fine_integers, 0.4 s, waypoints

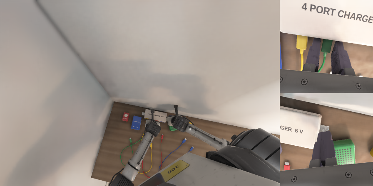R 208 -284 76, 32 -11 -94, -33 -95 0, 0. L 247 -151 34, 25 -21 -95, -65 -76 0, 22. Base. Head -29 69. Camera 209 -27 896, 32 -17 -93, -48 -88 0
20787,-28432,7627,29964,-5023,5288,0,24747,-15148,3422,28095,-10317,4667,2228,0,0,0,-4985,11998

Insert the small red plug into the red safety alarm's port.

20758,-29176,7480,29963,-5023,5288,0,24046,-14988,4610,28179,-10349,4465,2971,-12,15,0,-4961,11999
